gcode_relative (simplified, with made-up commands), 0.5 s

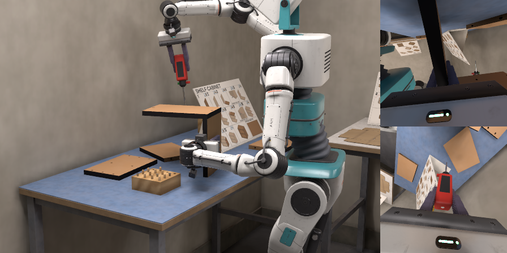R 546 -191 356, -7 -36 -93, 97 18 -14, 42. L 330 40 124, -2 -100 1, 100 -2 -1, 18. Base. Camera -289 1996 605, 34 -92 -21, -94 -34 0

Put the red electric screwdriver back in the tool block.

T1 G91 G1 X26.6 Y-103.0 Z-23.1 A-7.7 B-8.5 C-21.5 S31.6
T2 G91 G1 X0.0 Y0.0 Z0.0 A0.0 B0.0 C0.0 S0.0
